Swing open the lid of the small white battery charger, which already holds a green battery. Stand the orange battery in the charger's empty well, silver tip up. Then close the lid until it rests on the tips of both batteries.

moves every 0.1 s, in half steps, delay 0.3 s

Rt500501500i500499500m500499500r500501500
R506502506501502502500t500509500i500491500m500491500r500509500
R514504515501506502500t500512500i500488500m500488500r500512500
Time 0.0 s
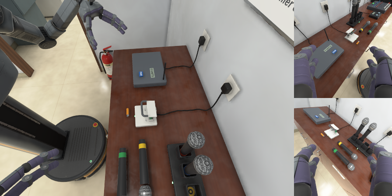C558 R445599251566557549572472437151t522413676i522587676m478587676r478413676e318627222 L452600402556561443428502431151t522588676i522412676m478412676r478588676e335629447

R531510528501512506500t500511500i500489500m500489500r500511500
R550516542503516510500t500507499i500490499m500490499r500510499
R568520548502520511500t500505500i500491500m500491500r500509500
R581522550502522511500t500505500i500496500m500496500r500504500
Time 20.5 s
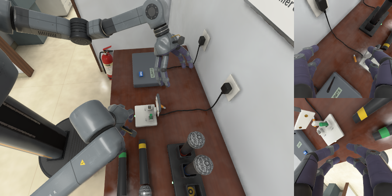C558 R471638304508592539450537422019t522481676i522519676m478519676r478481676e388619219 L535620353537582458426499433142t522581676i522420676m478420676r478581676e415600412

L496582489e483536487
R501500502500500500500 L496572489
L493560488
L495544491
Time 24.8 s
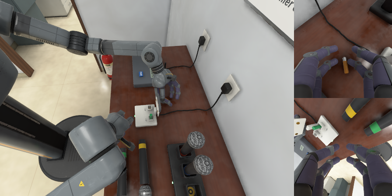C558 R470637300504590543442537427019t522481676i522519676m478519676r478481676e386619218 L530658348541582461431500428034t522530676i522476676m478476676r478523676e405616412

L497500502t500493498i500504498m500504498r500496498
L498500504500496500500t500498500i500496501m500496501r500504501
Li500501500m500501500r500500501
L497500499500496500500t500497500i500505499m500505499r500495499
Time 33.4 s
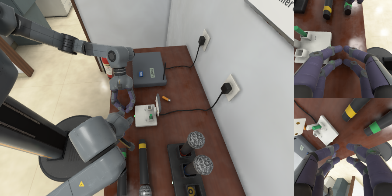C558 R470637300504590543442537427019t522481676i522519676m478519676r478481676e386619218 L469656334507580441401501490006t522512675i522487675m478488675r478512675e379629431

L572486532490476494500
L581494527489474493500
L584496525489472493500
L585498522489472493500e513506478
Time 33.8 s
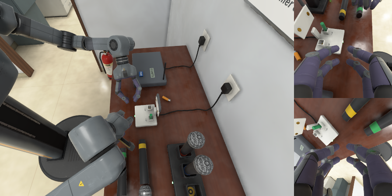C558 R470637300504590543442537427019t522481676i522519676m478519676r478481676e386619218 L478649345518577438403503476022t522521676i522480676m478480676r478520676e377628434

L587496521488472491500e513508474
L582500517488470491500e511508475
L575502514489468490500e507508477
L562506507489468490500e500514477
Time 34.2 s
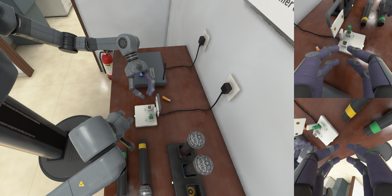C558 R470637300504590543442537427019t522481676i522519676m478519676r478481676e386619218 L500647351536569437411504455021t522520676i522480676m478480676r478520676e381628429

L551510500488468491500
L542516492488468491500
L537516488488468491500
L530516487488470491500
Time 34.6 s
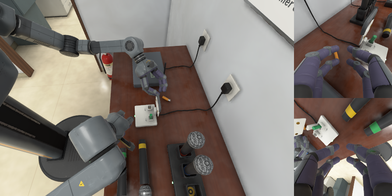C558 R470637300504590543442537427019t522481676i522519676m478519676r478481676e386619218 L516648353554561441424504435021t522520676i522480676m478480676r478520676e382631424

L523516489490474492500
L517510490493480492500
L510506494495488496500
L504502495497494499500
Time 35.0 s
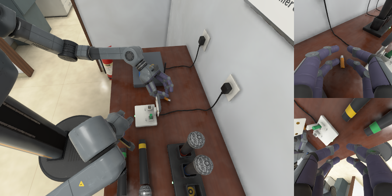C558 R470637300504590543442537427019t522481676i522519676m478519676r478481676e386619218 L524651352568553449439501421021t522520676i522480676m478480676r478520676e380634420

hold
hold
hold
L498504501
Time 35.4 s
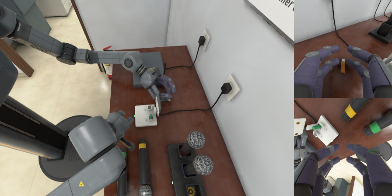C558 R470637300504590543442537427019t522481676i522519676m478519676r478481676e386619218 L527652350574549454448500415021t522520676i522480676m478480676r478520676e379636416

L500510500500502500500
L500518500
L500522500500502500500e496504493
L497520499
L499514498
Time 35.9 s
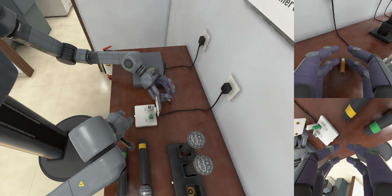C558 R470637300504590543442537427019t522481676i522519676m478519676r478481676e386619218 L527654350574549454447500415021t522520676i522480676m478480676r478520676e379636416

L500510500
L500506500
hold
hold
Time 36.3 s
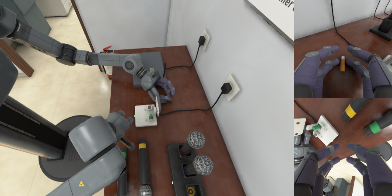C558 R470637300504590543442537427019t522481676i522519676m478519676r478481676e386619218 L527658350574549453446500416021t522520676i522480676m478480676r478520676e378637415

Lt500494499i500506499m500504500r500496500
hold
Lt500494500i500505500m500505500r500495500
Lt500496500i500504500m500505500r500495500
Lt500496500i500504500m500505500r500495500
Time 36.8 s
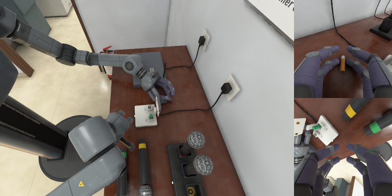C558 R470637300504590543442537427019t522481676i522519676m478519676r478481676e386619218 L527658350574548453447500415013t522516676i522483676m478481676r478518676e378637415

Lt500495500i500505500m500506500r500495500
Lt500496500i500505500m500501499r500499500
Lt500496500i500505500m500501499r500500499
Lt500497500i500505500r500500499
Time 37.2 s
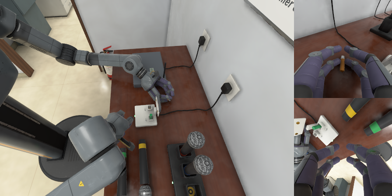C558 R470637300504590543442537427019t522481676i522519676m478519676r478481676e386619218 L527658351574548453447500415003t522510676i522488676m478484677r478514676e378637415

Lt500498499i500504498m500508498r500494498
Lr500493498
hold
hold
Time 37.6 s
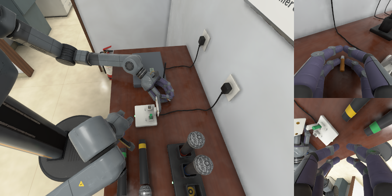C558 R470637300504590543442537427019t522481676i522519676m478519676r478481676e386619218 L527658350574548453447500415000t522508676i522491676m478484676r478514676e378637415

L499502498t500498499
L499500498
L499494498
L500488500
L498484501
L497484502
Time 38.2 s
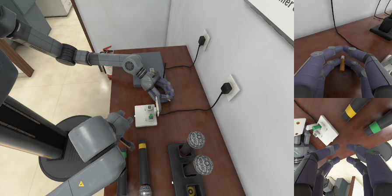C558 R470637300504590543442537427019t522481676i522519676m478519676r478481676e386619218 L527658350574549453447500416000t522508676i522491675m478485676r478513676e378637415

L498488504
L499492503
L498496501
hold
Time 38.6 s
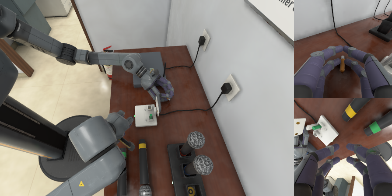C558 R470637300504590543442537427019t522481676i522519676m478519676r478481676e386619218 L527655350574549453447500415000t522508676i522491675m478485676r478513676e378636416

hold
hold
L495498503500504500500
L487496505500510500500
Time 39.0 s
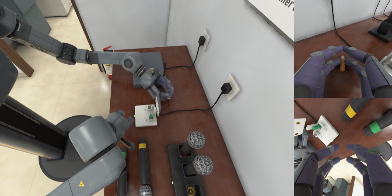C558 R470637300504590543442537427019t522481676i522519676m478519676r478481676e386619218 L526654351574549453446500416000t522508676i522491675m478485676r478513676e378636417

L477492509500520500500
L467490510500526500500
L455490510499530498500e485498523
L447492505499532498500e481500518
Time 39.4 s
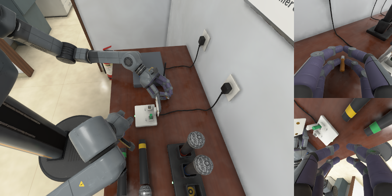C558 R470637300504590543442537427019t522481676i522519676m478519676r478481676e386619218 L523653351570549447440500420000t522508676i522491675m478485676r478514676e377635420

L441494502500532500500e481500518
L437494500500530500500
L433498497500528500500
L432498496500526500500
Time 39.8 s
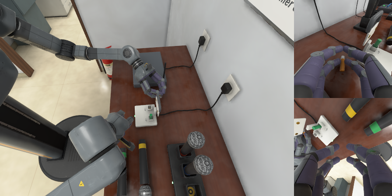C558 R470637300504590543442537427019t522481676i522519676m478519676r478481676e386619218 L513651353558548434425500434000t522508676i522491675m478485676r478514676e374635424

L430502495498526501500
L430500492498528501500
L430500492500528500500e479502512
L431500494500528500500e480502509
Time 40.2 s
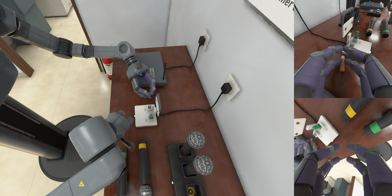C558 R470637300504590543442537427019t522481676i522519676m478519676r478481676e386619218 L496651351542548423412500453000t522508676i522491675m478485676r478514676e367635430

L432502491501526502500e483500510
L436502486501524502500
L446506479498522501500
L456508473498518501500
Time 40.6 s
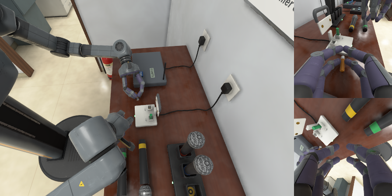C558 R470637300504590543442537427019t522481676i522519676m478519676r478481676e386619218 L482651350527548417405501469000t522508676i522491675m478485676r478514676e363635432

L467512464500512500500
L477514460500508500500
L483514464
L489514469500504500500
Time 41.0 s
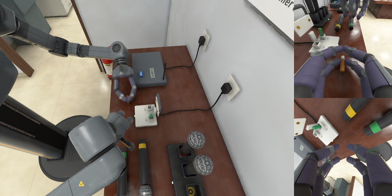C558 R470637300504590543442537427019t522481676i522519676m478519676r478481676e386619218 L469653343514548414401500484000t522508676i522491675m478485676r478514676e360636433

L493514481
L497512490
L498508497
L500504500
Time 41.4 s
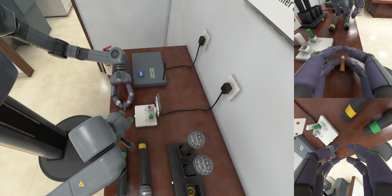C558 R470637300504590543442537427019t522481676i522519676m478519676r478481676e386619218 L467656337512548413401500487000t522508676i522491675m478485676r478514676e360637430

L500502500
hold
hold
hold
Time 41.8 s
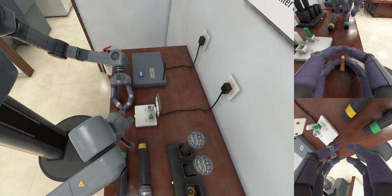C558 R470637300504590543442537427019t522481676i522519676m478519676r478481676e386619218 L467658336512548413401500487000t522508676i522491675m478485676r478514676e360637430

Lt500502499i500499499m500504498r500497498
Lt500508500i500493500m500499499r500502499
Lt500511501i500489501m500495500r500506500
Lt500510501i500490501m500495500r500506500
Lm500496500
Lt500502500
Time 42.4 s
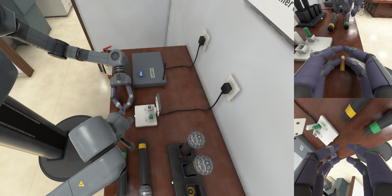C558 R470637300504590543442537427019t522481676i522519676m478519676r478481676e386619218 L467658336512548413401500487005t522513675i522488675m478484676r478515675e360637430

hold
hold
hold
L500502500
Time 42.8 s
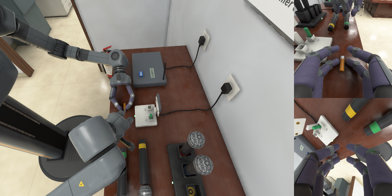C558 R470637300504590543442537427019t522481676i522519676m478519676r478481676e386619218 L467658336512548413401500487021t522520676i522480676m478480676r478520676e360637430

R500500504502504503500
R499500510506506506500 L500498500
R498502520509510511500 L500494500
R498502529512514516500e505522527 L499488503
R498502536514518520500 L499476505
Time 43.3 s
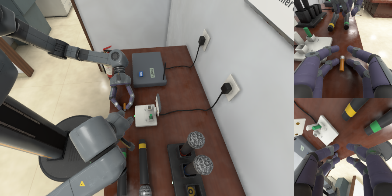C558 R470637301503590544440537429019t522481676i522519676m478519676r478481676e386619218 L467658336512548413401500487021t522520676i522480676m478480676r478520676e360637430

R497504539515520521500 L498466508
R496504537518520522500 L495458519501496502500e495494515
R496504537518520522500 L490452534504492502500e482490525
R496504537517520520500 L486450550504488502500e471484538
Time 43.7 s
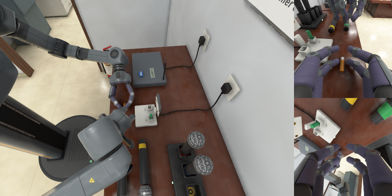C558 R469638309497585553426534442019t522481676i522519676m478519676r478481676e387624225 L466653337512548413401500487021t522520676i522480676m478480676r478520676e360636432

R497506539517520520500 L483448561504484502500e464480545
R496510540518520522500 L481448569505482501500e457476549
R496512537518520522500 L479448575505482501500e455472550
R497516534517520520500 L478448578504482502500e454468548
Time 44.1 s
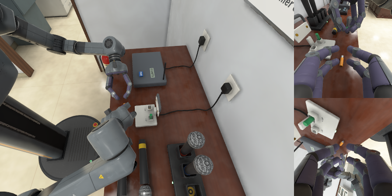C558 R468639318493576565413527459019t522481676i522519676m478519676r478481676e386629231 L464642348519551416403499477021t522520676i522480676m478480676r478520676e354633439

R497520534517520520500 L478446578505480504500e455466545
R496528533515518521500 L480446577506480503500e454464541
R497536530515518521500 L479448575505482501500e456466535
R497536527516518519500 L480448577505482501500e455468531
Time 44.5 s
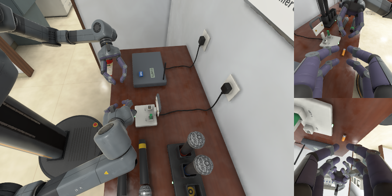C558 R467642326492565575404516476019t522481676i522519676m478519676r478481676e381635237 L459630366531555422407499462021t522520676i522480676m478480676r478520676e344626450

R497534523514516515500 L480448577506480503500e459470524
R497524515508510509500 L480450572505482504500
R498514508504506507500 L482456564504484502500
R500506504 L490468546504488502500
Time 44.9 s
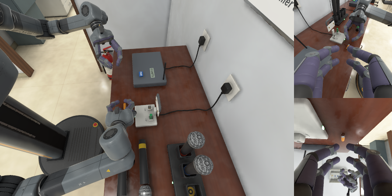C558 R467649333493555583401503489019t522481676i522519676m478519676r478481676e375640242 L455618383541559431414500449021t522520676i522480676m478480676r478520676e334619457

L494482529504492502500
L498492513
hold
R499500498 L500500500
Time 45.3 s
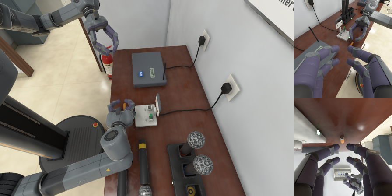C558 R467651334493553584400500492019t522481676i522519676m478519676r478481676e374640243 L452611393546561436419500441021t522520676i522480676m478480676r478520676e329616459

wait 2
R499502503
R501506506
R502512511
R502518511500498500500
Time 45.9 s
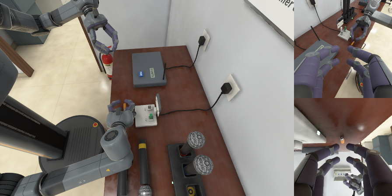C558 R467651334493553584400500492019t522481676i522519676m478519676r478481676e374640243 L452611394547562437420500441021t522520676i522480676m478480676r478520676e328615459

R501520509
R500520504
R501518502
R500512500
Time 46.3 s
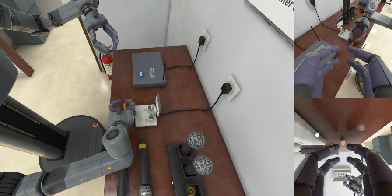C558 R467654336493553584400500491019t522481676i522519676m478519676r478481676e374641244 L452611394547562437420500441021t522520676i522480676m478480676r478520676e328615459

R500506500
R500504500
hold
hold
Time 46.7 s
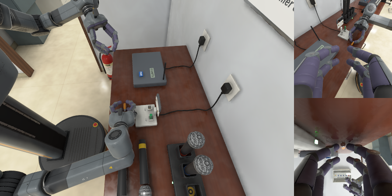C558 R467658336492553584400500491019t522481676i522519676m478519676r478481676e374641245 L452611394547562437420500441021t522520676i522480676m478480676r478520676e328615459

R500504500t500504500i500496500m500496500r500505500
hold
Rt500504500i500495500m500495500
Rt500504500i500495500m500495500r500505500
Rt500504500i500494500m500495500r500505500
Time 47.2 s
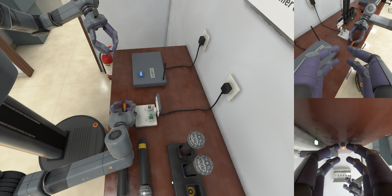C558 R467658336492553584400500491015t522484676i522518676m478517676r478484676e374641245 L452611394547562437420500441021t522520676i522480676m478480676r478520676e328615459

Rt500499500m500495500r500505500
Rt500499500i500499499m500495500r500505500
Rm500495500r500505500
Rt500502499i500495498m500499499r500501499
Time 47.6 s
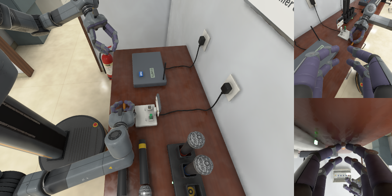C558 R467658336492553584400500491011t522486676i522516677m478511676r478489676e374641245 L452611394547562437420500441021t522520676i522480676m478480676r478520676e328615459

Rt500505498i500490497m500495497r500505497
Rt500505498i500489497m500494497
Rm500495498r500505498
Ri500492497
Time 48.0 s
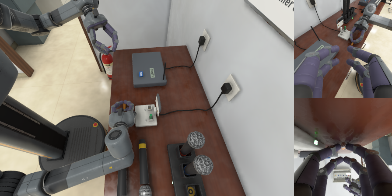C558 R467658336492553584400500491011t522486676i522516676m478509676r478492676e374641245 L452611394547562437420500441021t522520676i522480676m478480676r478520676e328615459

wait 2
R502502499t500508497i500488496m500491496r500509496
R502498499t500510496i500484494m500487494r500513494
R500494500t500510496
R500488500t500509496i500487494m500490495r500510495
R500484500t500506498i500492497m500494498r500506498
R498484501t500505498i500493497m500496498r500504498
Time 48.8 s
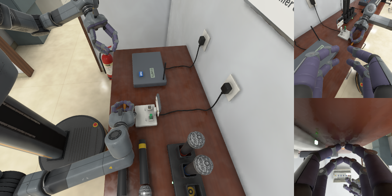C558 R467657336492553584400500491008t522487676i522514676m478507675r478493675e374641244 L452611394547562437420500441021t522520676i522480676m478480676r478520676e328615459

R497486499
R499488498i500493498e500502504
Rt500505498
hold
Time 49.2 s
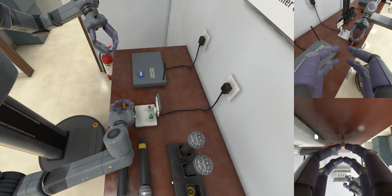C558 R467654337493553584400500491008t522487676i522514676m478508675r478493675e375641244 L452611394547562437420500441021t522520676i522480676m478480676r478520676e328615459

hold
R500494500498496497500
R500488500496494493500
R501478502491488489500
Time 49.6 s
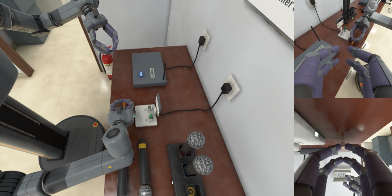C558 R467653336493553584400500491009t522487676i522514676m478508675r478492675e375641245 L452611394547562437420500441021t522520676i522480676m478480676r478520676e328615459

R501474502487482482500
R504474500485480479500i500491497m500495498r500505498
R506478499482478478500i500492497
R508480498481478476500 L500500500
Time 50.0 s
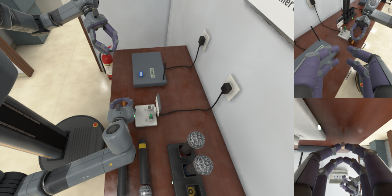C558 R467649336490559580402508482009t522487676i522514676m478508675r478492675e380638243 L452611394547562437420500441021t522520676i522480676m478480676r478520676e328615459

R510484497483478475500
R509488499484478477500
R511490498482478478500
R510490497482478478500
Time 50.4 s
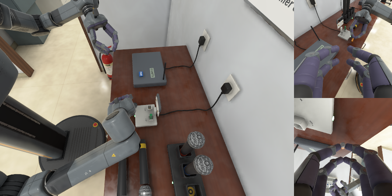C558 R469645336490571569409522464008t522487676i522514676m478508675r478492675e388633241 L452611394547562437420500441021t522520676i522480676m478480676r478520676e328615459

R510492497483478475500e528482500
R511494498483478475500
R509492499482478478500
R510492497482478478500
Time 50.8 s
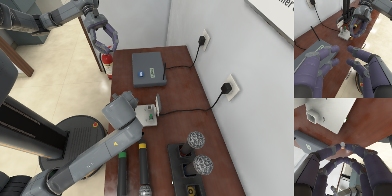C558 R471644335493581557422531445008t522487676i522514676m478508675r478492675e395628240 L452611394547562437420500441021t522520676i522480676m478480676r478520676e328616459

R510496497483478475500
R510496497483478475500
R511494498482478478500
R511494498482478478500
